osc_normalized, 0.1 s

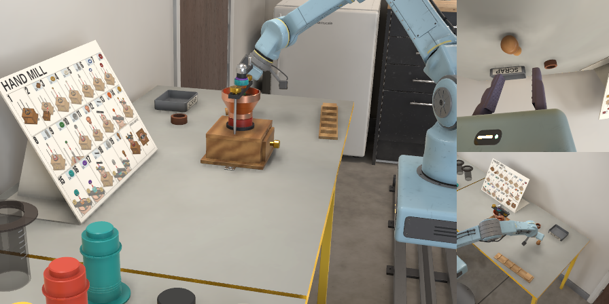R 629 -283 844, 52 13 -84, -24 97 0, 49. Base. Camera 230 1432 1312, 23 -91 -35, -97 -25 2

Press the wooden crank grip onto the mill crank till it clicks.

[0.006, -0.010, -0.015, 0.001, -0.011, 0.018, -0.37, 0.000, 0.000, 0.000]
